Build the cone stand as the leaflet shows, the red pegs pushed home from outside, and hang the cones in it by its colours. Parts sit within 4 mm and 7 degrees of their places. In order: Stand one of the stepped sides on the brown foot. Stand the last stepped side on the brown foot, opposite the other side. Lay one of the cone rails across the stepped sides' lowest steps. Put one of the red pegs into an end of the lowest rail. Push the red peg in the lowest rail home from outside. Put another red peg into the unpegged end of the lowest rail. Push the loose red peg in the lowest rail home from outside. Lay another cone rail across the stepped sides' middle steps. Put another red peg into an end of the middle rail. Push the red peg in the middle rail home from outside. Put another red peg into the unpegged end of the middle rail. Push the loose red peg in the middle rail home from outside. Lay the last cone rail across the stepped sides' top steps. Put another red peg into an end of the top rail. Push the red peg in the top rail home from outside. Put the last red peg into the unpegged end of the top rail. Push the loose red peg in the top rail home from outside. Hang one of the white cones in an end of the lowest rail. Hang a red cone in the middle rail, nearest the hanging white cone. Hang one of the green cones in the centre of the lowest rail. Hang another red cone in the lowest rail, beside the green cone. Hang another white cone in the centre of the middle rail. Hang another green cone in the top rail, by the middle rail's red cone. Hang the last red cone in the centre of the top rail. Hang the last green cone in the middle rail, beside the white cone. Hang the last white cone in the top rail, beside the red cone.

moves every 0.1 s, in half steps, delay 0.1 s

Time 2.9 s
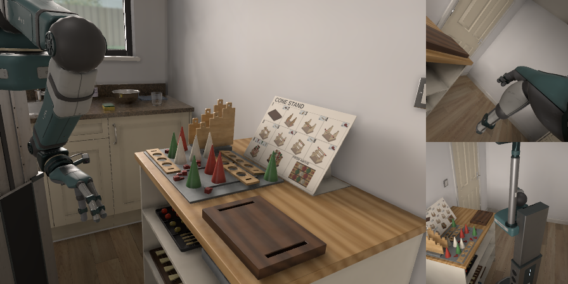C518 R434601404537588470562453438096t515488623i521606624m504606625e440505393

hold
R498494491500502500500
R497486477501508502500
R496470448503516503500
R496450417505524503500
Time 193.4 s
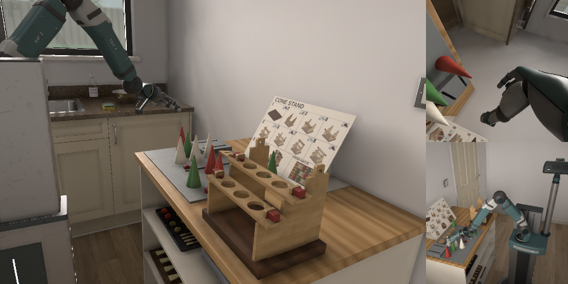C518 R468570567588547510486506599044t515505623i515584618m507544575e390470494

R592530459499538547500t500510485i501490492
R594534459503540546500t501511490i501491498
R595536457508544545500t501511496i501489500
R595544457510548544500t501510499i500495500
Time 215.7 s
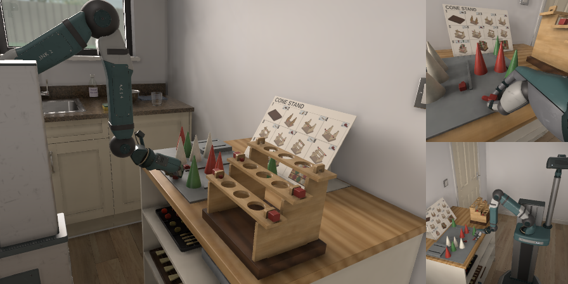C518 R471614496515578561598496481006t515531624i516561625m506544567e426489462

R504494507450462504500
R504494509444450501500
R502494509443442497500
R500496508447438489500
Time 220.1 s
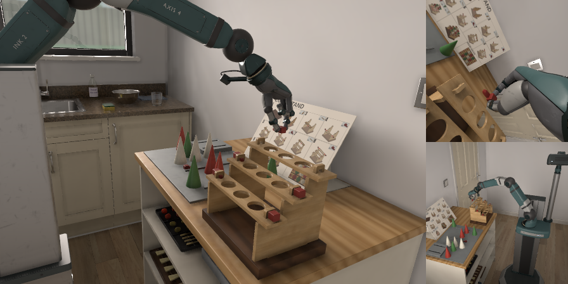C518 R550551440520595476583496555006t516531624i516561625m506544567e433475419

B489500498
B486500495
B471500490
B455501484
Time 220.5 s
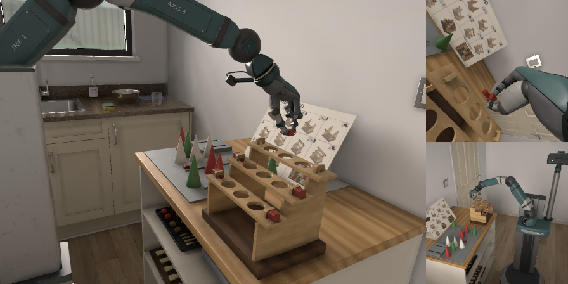C518 R553551434520595475584496554006t516531624i516561625m506544567e437475412

B447501479
B447501480
B454501484
B467501488
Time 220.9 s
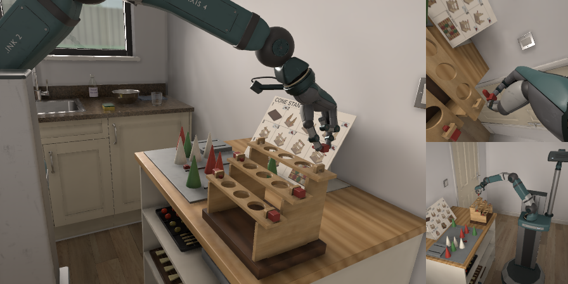C518 R566551404519595474587496549006t516531624i516561625m506544567e448475391

B483500494
hold
hold
hold
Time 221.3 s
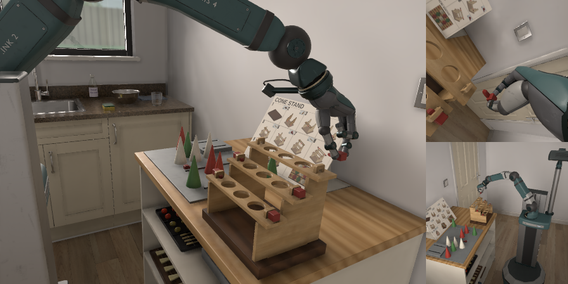C518 R569551396518595474588496548006t516531624i516561625m506544567e452475381

hold
hold
hold
hold
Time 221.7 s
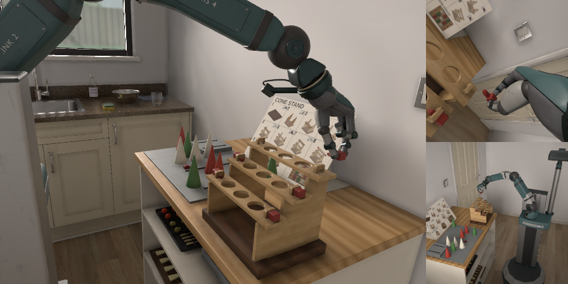C518 R569551395518595474588496548006t516531624i516561625m506544567e452475382

hold
R498516501
R495534505501502502500t501509498i501492498m500500499
R497542503t502513496i502488496m500500498
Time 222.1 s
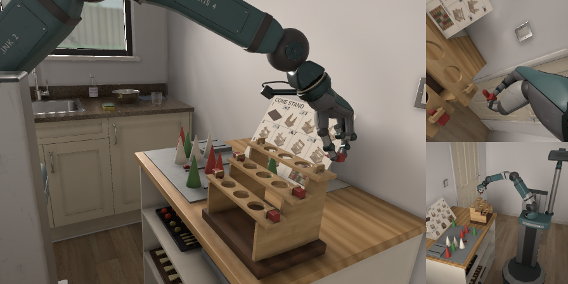C518 R568554396518595474588496548006t516532624i516561625m506544567e452475382

R500538502m500500497
R498524500i502487496
Rt501512497m500501498
hold
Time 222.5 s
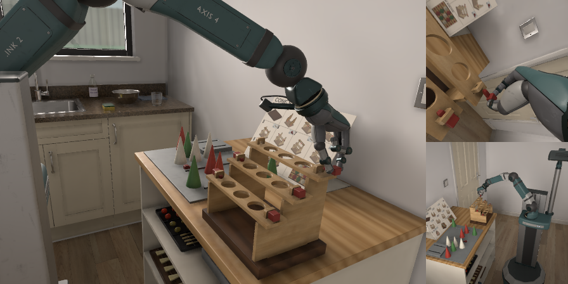C518 R568560396517595475588497547005t516533624i516560625m507544564e454477382

R500500500
hold
R499508504
R499516506
R496516507502500500500
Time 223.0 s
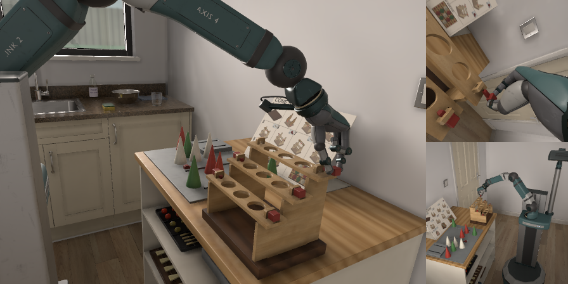C518 R568561396517595475588497547005t516532624i516560625m507545563e454477382

R496508509
R493502511
R493500513502500500500
R492500515
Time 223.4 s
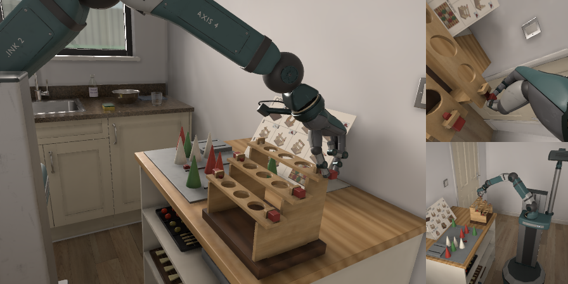C518 R567563398517596476588497547005t516532624i516560625m507545563e454477383

R492500517502500500500
R489500518502500500500
R490500516501500502500
R493500511501500502500
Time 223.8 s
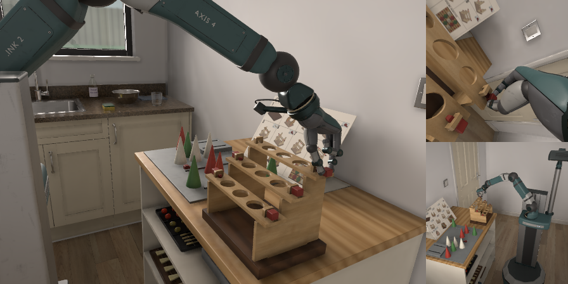C518 R565563401517596477588496547005t516532624i516560625m507545563e453477384

hold
R500502498500500500500
R504502493
R507500489498500500500
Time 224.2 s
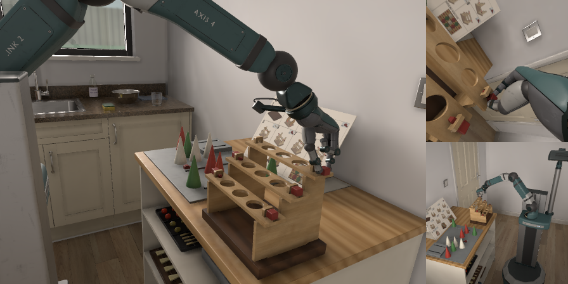C518 R565563402516596478588496547005t516532624i516560626m507545563e453477384

R507500489
R504500493
hold
hold
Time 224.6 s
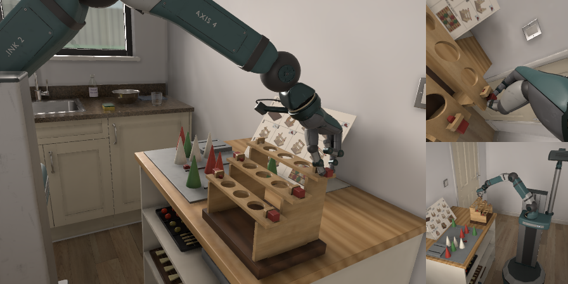C518 R566563400516596477588497547005t516532624i516560625m507545563e454477384

Rt500510497i501491497
Rt500503499i500497499
Rt500499500i500501500
Rt500497500i500503500
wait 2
R500498500i500501500m500500502
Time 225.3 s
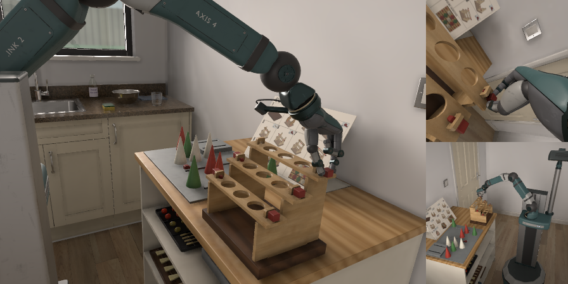C518 R566563400516596477588497547010t516529624i516563626m507545563e454477384

R500484500m500499506
R500470498502504500500t500495500i500506500m500499504
R502468499513516507500t500487500i500514500m500498505
R503474497525532514500m500499504
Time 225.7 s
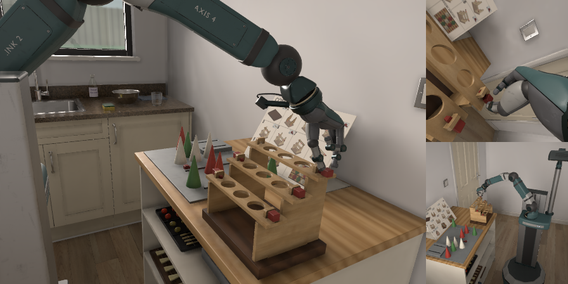C518 R566559400515596478589497545014t516526624i516567626m507544568e453476383

R503486495537550517500m500500505
R501496494545564517500m500501504
R500500492551570512500
R498500491550570506500
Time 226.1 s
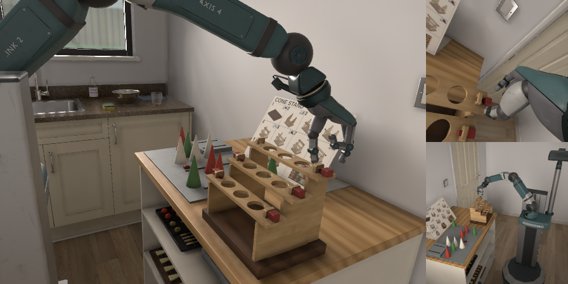C518 R566557400499600504600501507029t516517624i515578626m507544574e454477382

R496500493552570498500
R492502492553570492500
R489502493557566485500
R489506493559562479500
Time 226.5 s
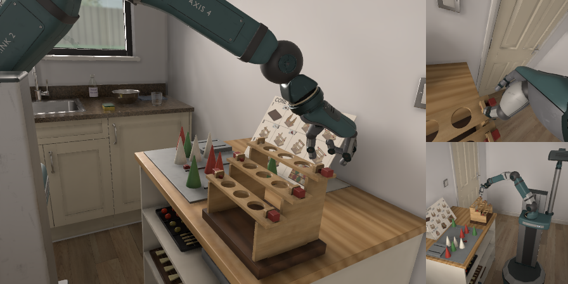C518 R565557400512591539591505459029t516516624i515578626m507544574e451474380

R489508495558554471500
R488508497560548465500t499500500
R488510499556538462500
R490508500551528461500
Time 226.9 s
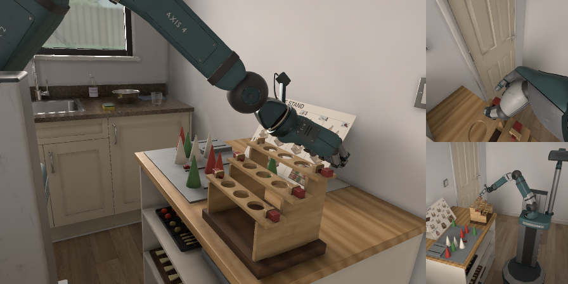C518 R564557400549562562571513431030t515516624i516578626m507544574e446471380

R494508501538518470500
R496504499524510479500
R498502500511504490500
R500500500
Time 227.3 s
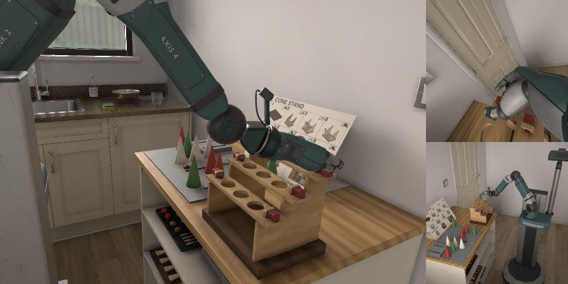C518 R564557400565536567566517427030t515516624i516578626m507544574e449473380

hold
R500500500500500500500
R500502500
R500508500500500498500
R501518502499500496500
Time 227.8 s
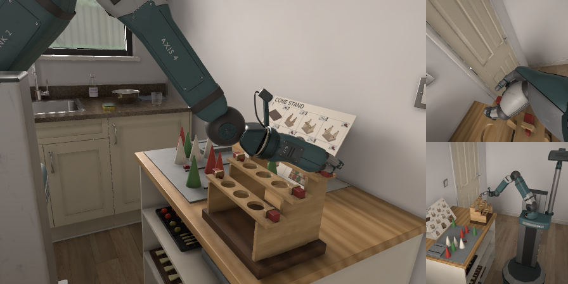C518 R564558400566534567566517427030t515516624i516578626m507544574e449473380

R501526502497498497500
R500526502
R500522500
R498520500500500498500
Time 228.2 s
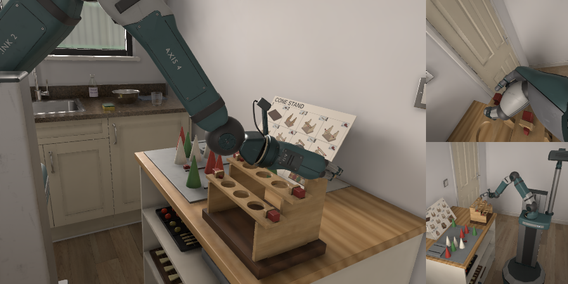C518 R564561401566534567567515427030t515516624i516578626m507544574e452475381

R500512500
Rt500505500i499495500
R498500501501500502500t500507499i500493499m500500499
Rt500504500i500496500m499500500
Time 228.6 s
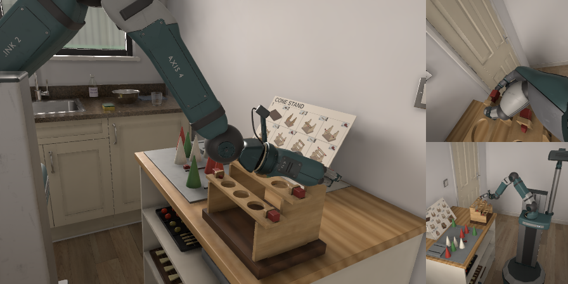C518 R564565401566533567567514427028t515517624i515577626m507544574e454477381

R497498503503500503500t501503500i501496500
R497500503503500503500t501510499i501488498m500500498
R497500503503500503500t502519496i502480495m500500497
R497500503503500503500t503526493i503474492m500500497
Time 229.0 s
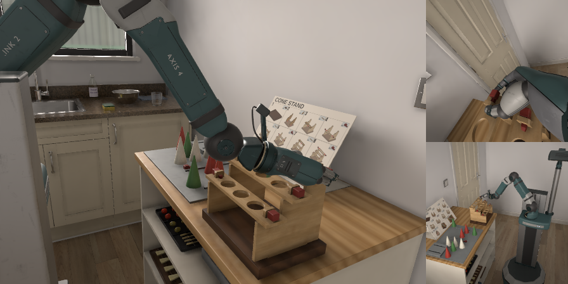C518 R563565401566533567566517427023t515520624i516573626m506544573e453477381

Rm500500497
Rt502519495i502482495m500500497
Rt502521494i502480494m500500497
Rt502523493i502478493m500500497
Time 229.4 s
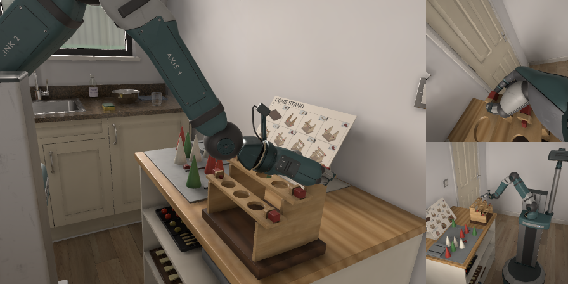C518 R563565401566533567566519427013t515527624i516566624m506544569e453476381

Rt503525491i503476491m500500497
Rt503526491i504475491m500500497
Rm500500497
Rm500501498
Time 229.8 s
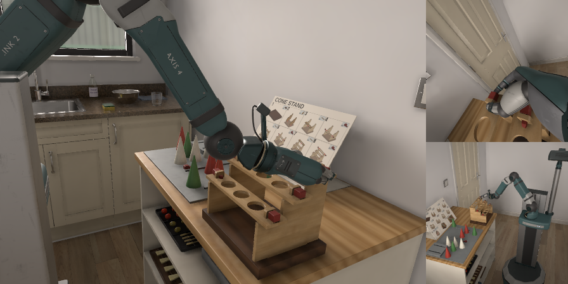C518 R563565401566533567566518427013t515527624i516566625m506544565e453476381

R499498504502500500500
hold
Rt502524492i502476491
hold
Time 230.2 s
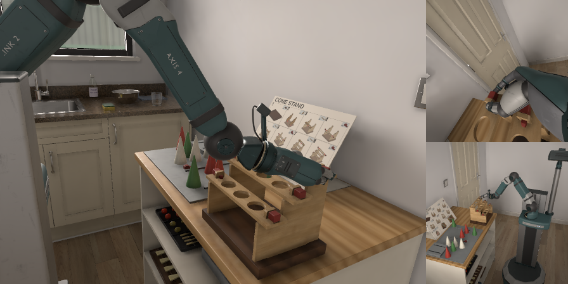C518 R563565401566533567565519427013t516527624i517566625m506545563e453476381

hold
R499498506i502477492
R496498507
R496498507t503523492i502478492
Rt503522493
Rt503521494i502479493
hold
Rt503514496i502486496
Rt501503499i501497499
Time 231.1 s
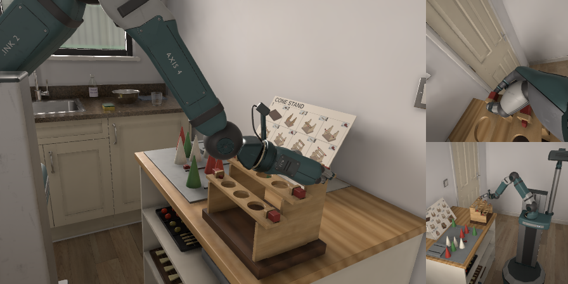C518 R563564401566533568565519427013t515527624i515567625m506545563e453476381

Rt500498500i500502500
Rt500496500i500503500
Rt500496500i500503500
hold
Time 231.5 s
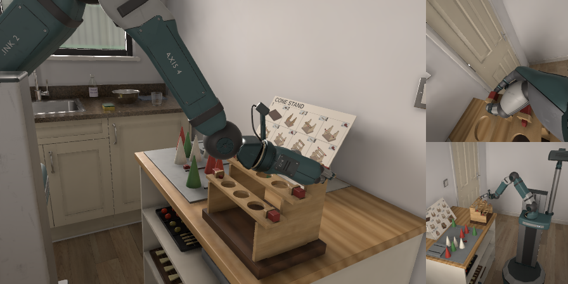C518 R563564402566533568566519427018t515524624i516570625m506545563e453476381

R500494502
R500478502
R496464507498498501500t500504500i499496500m500499511
R485460521495494503500
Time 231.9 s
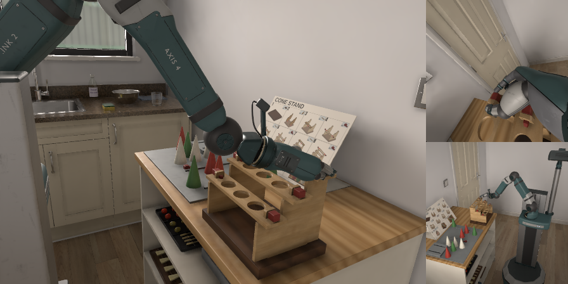C518 R563563402566533568566519427021t515522624i516571625m506545563e452475381

R469464544491488504500
R450472570486482505500t501504499i501496499m500500502
R437478590482476506500t500499500i500499500m500500501
R430480600480472505500t500502500i500496500
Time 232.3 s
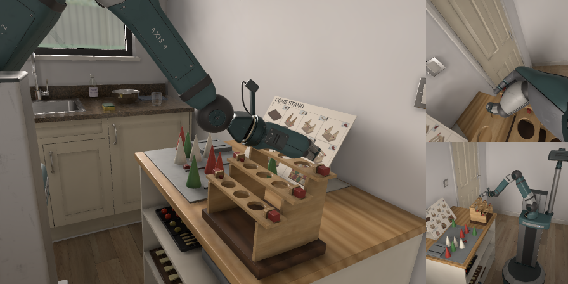C518 R554555413557540571572516433012t515527623i516566625m506544574e444469383

R429480606480470505500t501509498i501490497m500500498
R429478608478468505500t500499501i500501500m500500499
R427480608478466505500t500497501m500500501
R426486610479464503500i499506502
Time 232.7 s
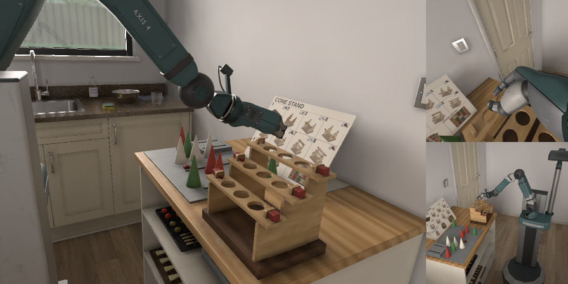C518 R539551434540553575585509448008t515530624i516563624m506543573e433463387

R426496610479464501500
R428512610478462499500
R429526608478462499500
R431544605480464497500
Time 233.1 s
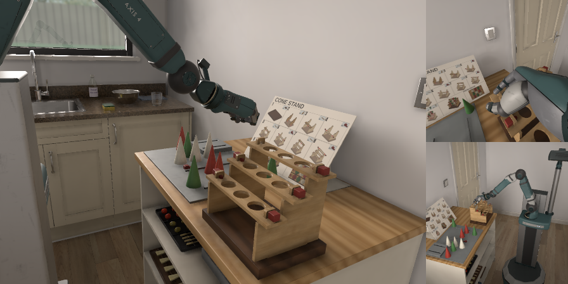C518 R523552456520566573596503471013t515527624i515567626m506543574e426461391

R432558601483466496500
R436572596483466496500
R439580590485468494500
R441584589485468494500
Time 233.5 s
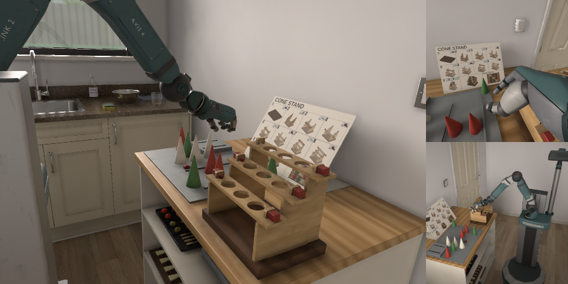C518 R509565475505575566600497495013t515527624i515567626m506543574e429465400

R442584587485468492500
R440584586485468492500
R438584586488468491500
R438584586488468491500
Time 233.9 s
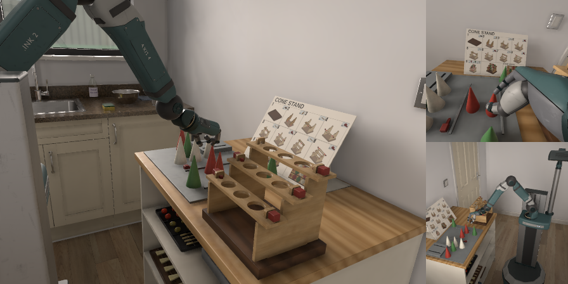C518 R498581490496581559599493516013t515527624i515567626m506543574e434473413

R440584584488470489500
R443582581488470489500
R448572572490474489500
R461552552494480492500
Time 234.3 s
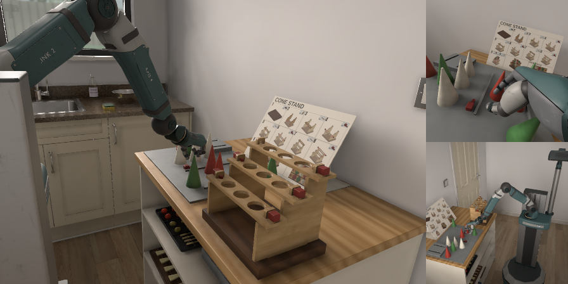C518 R485601509490587548591488541013t515527624i515567626m506543574e436486428

R476532533497488495500
R488512516
hold
hold
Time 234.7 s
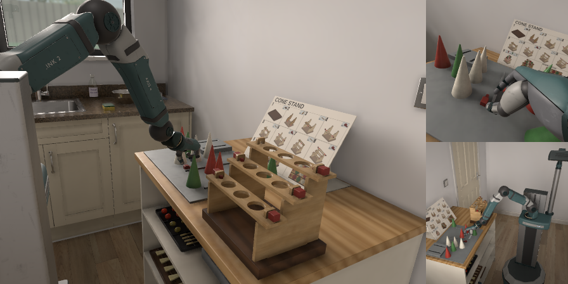C518 R480607515489589545587486548013t515527624i515567626m506543574e436492434

R500500500
hold
hold
R500500498
R501502496
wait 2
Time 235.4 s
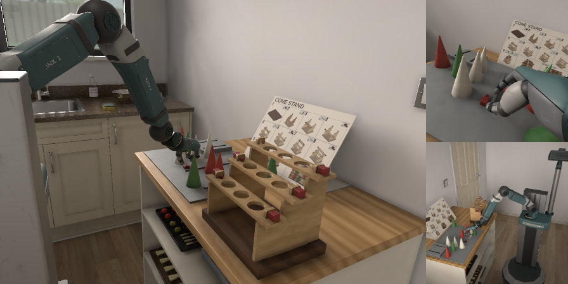C518 R480607515489588545587486548013t515527624i515567626m506543574e436492434

hold
R499508506499498498500
R497516514497494497500
R493522519495494497500
R492526517497494497500
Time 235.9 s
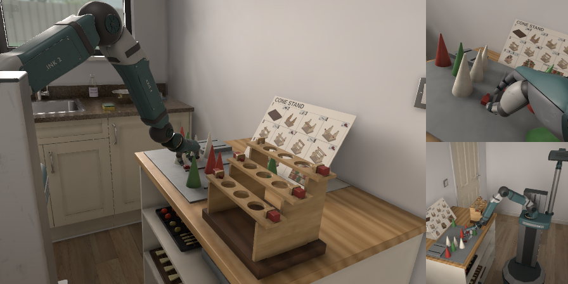C518 R480609516489589544586486549013t515527624i515567626m506543574e436494435

R492522515499496498500
R493518511
hold
R500502502500500500500
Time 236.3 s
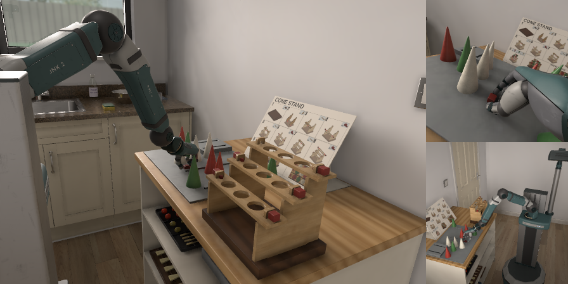C518 R478613519489590542584486553013t515527624i515567626m506543574e436498438

Rt500505500i500494500
hold
Rt500505500i500494500
Rt500499500i501493500
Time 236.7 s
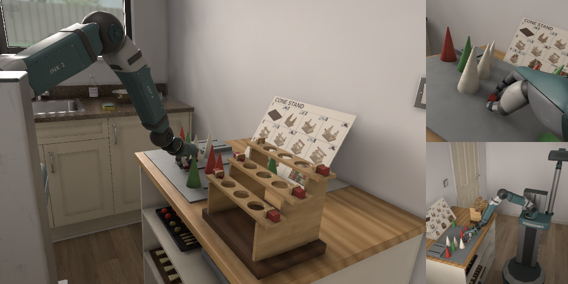C518 R479613519489590542584486553008t515530624i515564626m506543574e436498438

Ri501493500
R498504500t500503499i500496498
Rt500509498i500495497m500500498
Rm500500497
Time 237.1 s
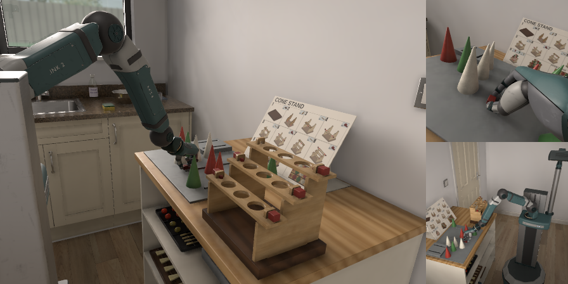C518 R479613519489590542584485553008t515528625i516559626m506543574e436498438

R500500500t501507499i501496499m500500497
R500488500i501495499m500500497
R496476499t501505499m500500497
R481470495500498500500i500495499m500500497
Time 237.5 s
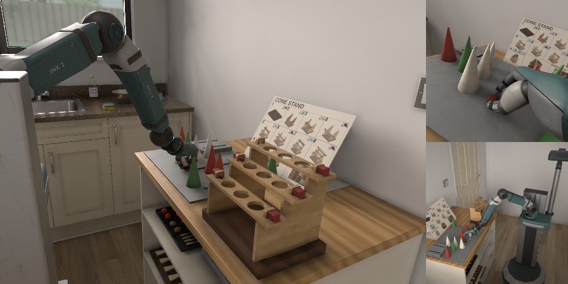C518 R478613519489590542584486553006t515531624i516561626m506544571e436497438

R461474491500494500500t500504499
R438488485500492500500
R424498482500490500500t500505499
R434502484500492500500
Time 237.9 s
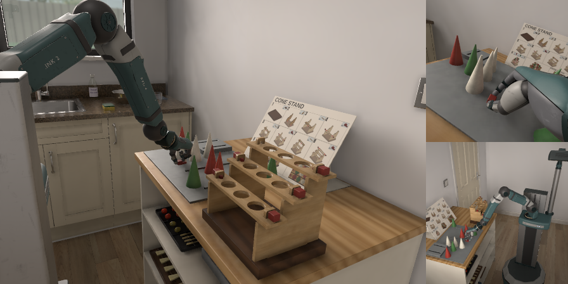C518 R471608517487590542582486555007t515530625i515561626m506544568e432492436

R453502491500494500500
R476500496
hold
hold
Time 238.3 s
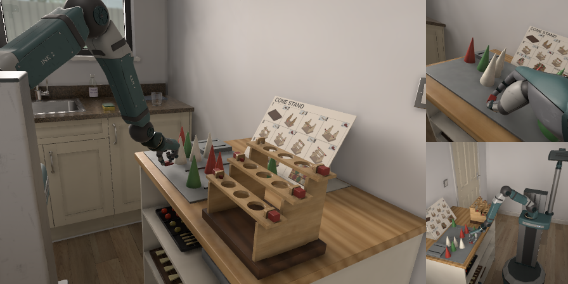C518 R461608514486590541579485559007t515530625i515561626m506544568e428489436

hold
R498514501
R500526502498500500500
R500526502
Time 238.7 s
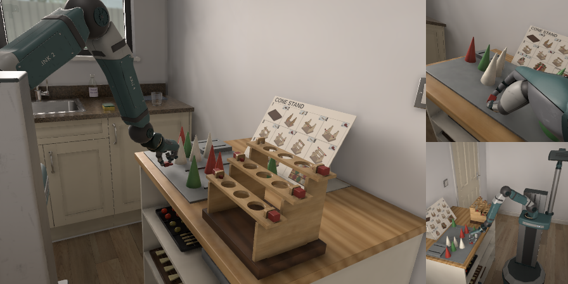C518 R460610514485590541579486559007t515530625i515561626m506544568e428490436

R500518502500500500500t501504499i501497499
R498510500t500501500i500499500
R500504500t500499500i500501500
Rt500497500i499503500
